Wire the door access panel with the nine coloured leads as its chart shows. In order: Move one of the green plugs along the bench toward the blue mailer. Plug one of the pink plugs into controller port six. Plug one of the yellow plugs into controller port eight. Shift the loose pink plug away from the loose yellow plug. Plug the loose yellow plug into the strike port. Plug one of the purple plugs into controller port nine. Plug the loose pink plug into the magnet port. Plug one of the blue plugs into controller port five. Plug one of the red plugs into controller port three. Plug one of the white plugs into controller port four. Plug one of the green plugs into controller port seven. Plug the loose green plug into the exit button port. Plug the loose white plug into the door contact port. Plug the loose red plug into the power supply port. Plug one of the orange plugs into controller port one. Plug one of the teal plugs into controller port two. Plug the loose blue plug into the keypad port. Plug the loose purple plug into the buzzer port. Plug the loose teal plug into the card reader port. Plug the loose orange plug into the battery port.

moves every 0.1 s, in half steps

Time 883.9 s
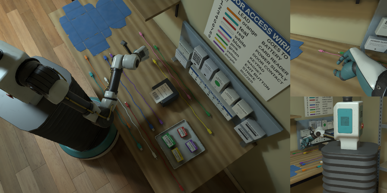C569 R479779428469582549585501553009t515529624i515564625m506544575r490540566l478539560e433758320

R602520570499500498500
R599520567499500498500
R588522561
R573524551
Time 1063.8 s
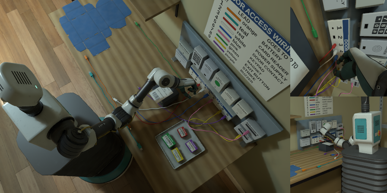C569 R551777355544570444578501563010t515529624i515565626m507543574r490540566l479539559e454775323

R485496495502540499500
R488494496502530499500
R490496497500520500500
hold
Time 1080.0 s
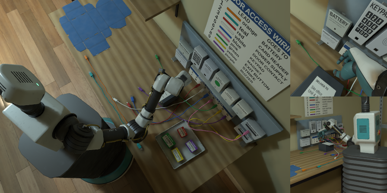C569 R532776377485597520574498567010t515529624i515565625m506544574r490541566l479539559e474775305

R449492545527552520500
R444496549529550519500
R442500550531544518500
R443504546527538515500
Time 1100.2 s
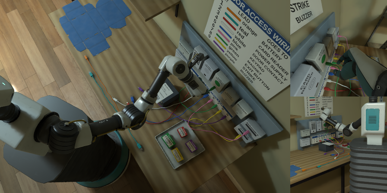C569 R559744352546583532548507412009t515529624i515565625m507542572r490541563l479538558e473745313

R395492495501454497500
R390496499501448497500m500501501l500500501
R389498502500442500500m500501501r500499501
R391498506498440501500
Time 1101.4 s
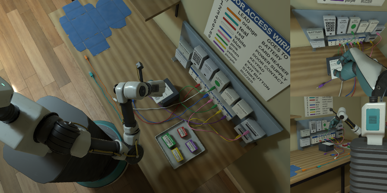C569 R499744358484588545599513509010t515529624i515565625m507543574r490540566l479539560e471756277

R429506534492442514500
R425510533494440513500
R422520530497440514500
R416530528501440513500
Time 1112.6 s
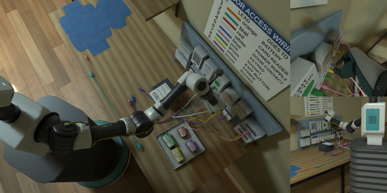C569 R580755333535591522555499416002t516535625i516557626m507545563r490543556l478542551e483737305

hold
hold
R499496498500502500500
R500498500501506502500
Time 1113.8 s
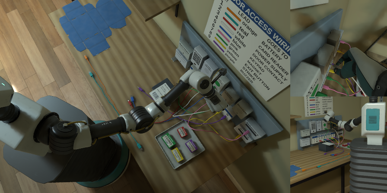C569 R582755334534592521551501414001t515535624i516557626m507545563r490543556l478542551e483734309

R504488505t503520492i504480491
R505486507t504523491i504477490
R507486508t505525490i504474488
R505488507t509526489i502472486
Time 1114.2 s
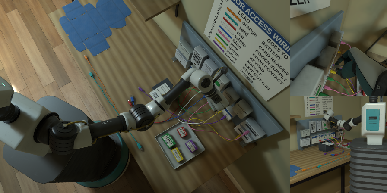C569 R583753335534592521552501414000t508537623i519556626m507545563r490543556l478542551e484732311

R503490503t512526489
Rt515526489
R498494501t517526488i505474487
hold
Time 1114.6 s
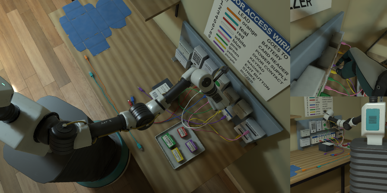C569 R584753335534592521552501414000t507537623i516556625m507545563r490543556l478542551e484731312

hold
Rt518527489i505475488
hold
R497496499t519527488
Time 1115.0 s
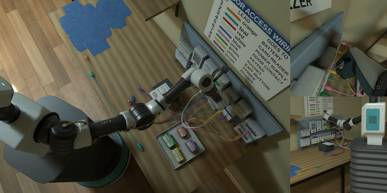C569 R584753335534592521552501414000t508537623i516556625m507545563r490543556l478542551e484731312

R492496495
R486496491
R483494489
R483494489
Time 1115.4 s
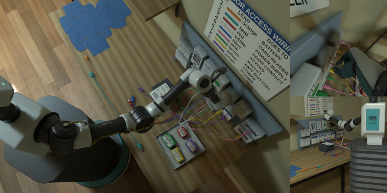C569 R581753334534591521552500414000t523536624i516557625m507545563r490543556l478542551e483733309

R482494488
R483496489t497519493i504480492
Rt489508498i502487495
Rt487507498
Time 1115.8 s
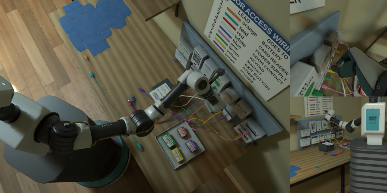C569 R579753333535591521552501414000t526537624i516557626m507545563r490543556l478542551e483736306

Rt488509498
Rt494512496
hold
Rt501514495i502488495
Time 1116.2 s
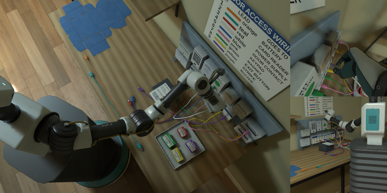C569 R579753333534591521552501414002t517534625i516557625m507545563r490543556l478542551e483736306

hold
hold
hold
hold
hold
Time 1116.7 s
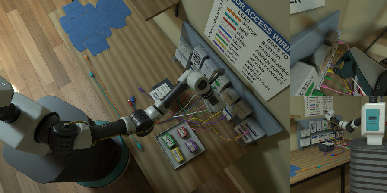C569 R579753333534591521552501414001t518535624i516558625m507545563r490543556l478542551e483736306

R497498499500492500500
R500500500499484498500
R502500499499482498500
R501500502499486498500
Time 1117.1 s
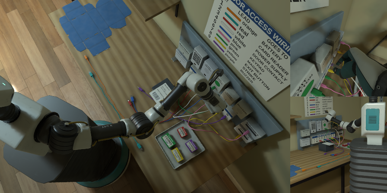C569 R580753333533591524558500419001t518535624i516558625m507545563r490543556l478542551e483737303

R501498502500492500500
R501498502500494500500t499513496i502486495
R503496503
R503496503
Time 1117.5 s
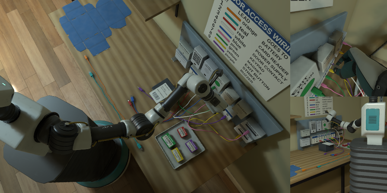C569 R581754333532591525562500422001t517535624i516557625m507545563r490543556l478542551e483737302

R504496505
R504496505
R504494505502502499500
R504494505503504501500
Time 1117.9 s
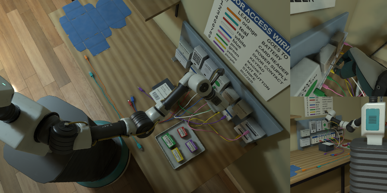C569 R582754335532591525562500421001t516535624i516558625m507545563r490543556l478542551e484736304

R505494507503506501500
R505494507503506501500
R502494506t502516495i503484494
Rt502519493i503481492
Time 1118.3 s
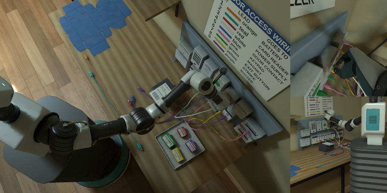C569 R584753335532591526559502419001t516535624i516558625m507545563r490543556l478542551e484733308

Rt503521492i504478491
Rt503524490i505476489
Rt503526489i505473487
R499496503502500499500t504533484i507467482
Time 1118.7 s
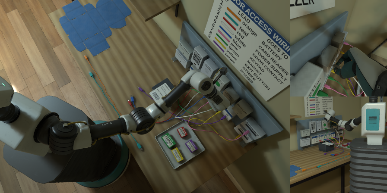C569 R584753335532591525559502419000t516536624i516558625m507545563r490543556l478542551e484733308

R502496506503502501500t504534483i507466481
R504496509503504501500
R504496511503504501500
R505498513504504500500t505533483i507465480
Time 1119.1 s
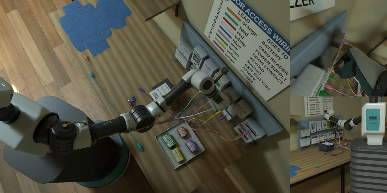C569 R584753336532591526557504418000t515537624i516558625m507545563r490543556l478542551e484731310

R508496514504504500500
R508498516504506500500
R506496517504506500500
hold
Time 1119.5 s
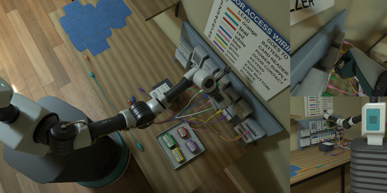C569 R585753337532591526553506415000t514537623i516558626m507545563r490543556l478542551e485727314

R506498515
R506498515502498499500
Rt508532484i508465481
R503498514
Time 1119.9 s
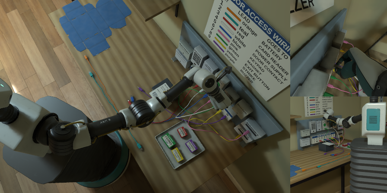C569 R585753337531591526552507415000t513537623i516558626m507545563r490543556l478542551e485726314

Rt506533483
hold
hold
R501498508
R496496501
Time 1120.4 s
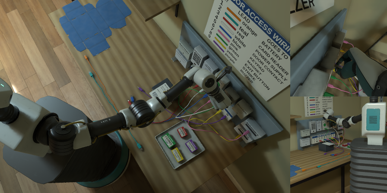C569 R585753337531591527552507415000t513538623i516559626m507545563r490543556l478542551e485727314

R494496496
R493496494
R493494494500500500500
hold
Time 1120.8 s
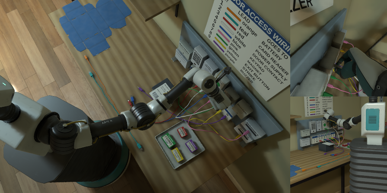C569 R585753337532591527553507415000t514537624i516558626m507545563r490543556l478542551e485729312

Rt504527488i506471486
Rt502519493i504478491m500501499r500501499l500501499
hold
Rt501510497i502489496r499500500
Rt500501500i499500500m500499501r500499501l500499501
Rt500499499i499503500m500499501
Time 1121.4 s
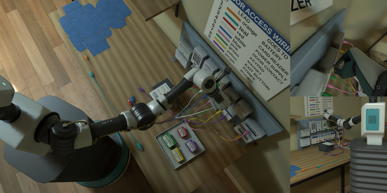C569 R585753336531591527553507415003t515534625i516559626m507545562r490543556l478542551e485729311

Rt500497499i499504500
Rt500496499i499505499m500500502r500499502l501499502
Rt499496500m500497504r500499504l501499504
Rt500498501i500502500m500500505l501499503
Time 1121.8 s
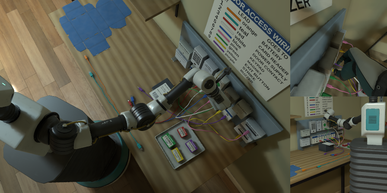C569 R585753336531591527553507415008t515530624i515564625m507543566r490542559l478540554e485729311

Rm500500504r500499506l501499505
R491488499i500499500m499501507
R485474495501500497500r500499505l500499504
R473460491502498495500m500500505r500499503
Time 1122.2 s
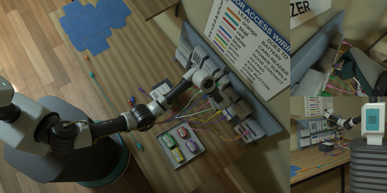C569 R583750336532591527553507415009t515530625i515564625m506544573r490541564l479539558e485730310

R453452490502494495500m500500502r500500502
R431458494500488496500t500499500i500501500r500500501
R413470502499482496500
R398484507497474497500l501500501
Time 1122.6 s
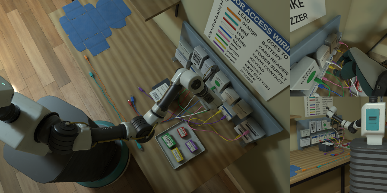C569 R570744335533589530561505421010t515529625i516564625m506544574r490540566l478539559e483739299

R390492515497468497500
R385496519497462497500
R380498523499456496500
R375500527499452496500
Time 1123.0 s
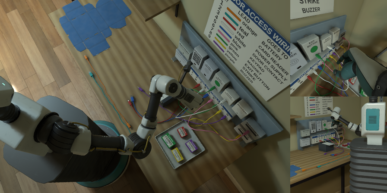C569 R547743339527589537580501440010t515529625i516564625m506544574r490540566l479539560e480747282

R373502527498450501500
R374502529497450503500
R377498532498448505500
R380496538498446507500
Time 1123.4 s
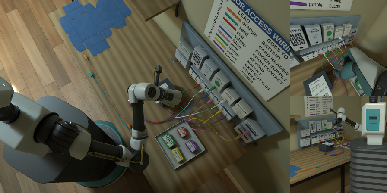C569 R522744345512590542596501470010t515529625i516564625m506544574r490540566l479539560e477748269

R392502544497444510500
R404514550499442509500
R415534557504442509500
R421552561510442509500
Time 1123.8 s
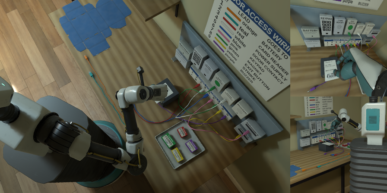C569 R502749354490590543599506509010t515529625i516564625m506544574r490540566l479539560e475749265

R422568558516446507500
R419578552520450503500
R416586532522460502500
R416592511522468500500
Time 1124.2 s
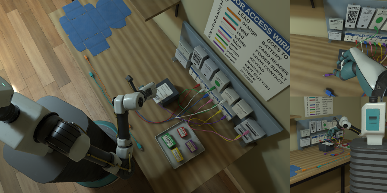C569 R486765362473584548591505541010t515529625i516564625m506544574r490540566l479539560e460761260

R419592484515478499500
R421592468510484498500
R431580460504490499500
R443568462501496497500
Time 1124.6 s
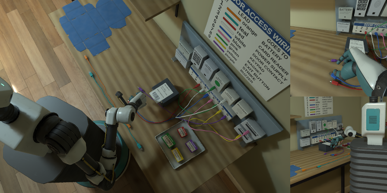C569 R471782355469581550586502551010t515529625i516564625m506544574r490540566l479539560e437767248

R457552467
R467540474499500498500
R478528483499500498500
R485518489499500498500
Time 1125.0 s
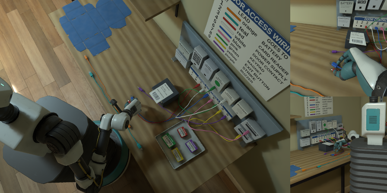C569 R465790350471581550586500550010t515529625i516564625m506544574r490540566l479539560e423767243

R492508495
hold
hold
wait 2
R500498504
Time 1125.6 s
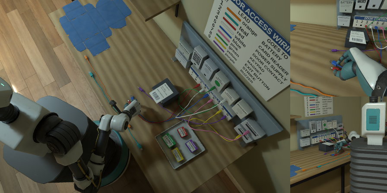C569 R464791349471582550586500550010t515529625i516564625m506544574r490540566l479539560e420767242

R500500506
R501502508
hold
hold
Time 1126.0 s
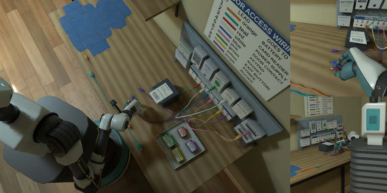C569 R465791350471582550586500551010t515529625i516564625m506544574r490540566l479539560e420768243

hold
R489506515t500501500i499499500
R477516528499498498500
R472522534499496498500i500499500
